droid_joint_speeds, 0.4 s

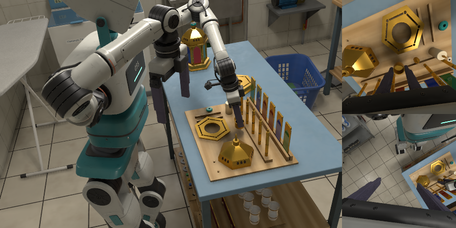R joints 155 48 -116 111 -43 100 -104, 320 -220 402, 0 0 -100, 32 95 0, 128. L joints 107 30 -125 104 -94 59 -97, 494 154 71, 21 3 -98, -16 99 0, 39. Torso joints 391. Base. Camera 534 -1049 982, -21 79 -58, 98 19 -10

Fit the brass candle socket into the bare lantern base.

[0.00, 0.00, 0.00, -0.01, 0.00, 0.00, 0.00, 0.00, 0.30, 0.60, -0.01, 0.63, -0.07, 0.30, 0.44, 1.00, -0.002, 0.000, 0.000, 0.000]
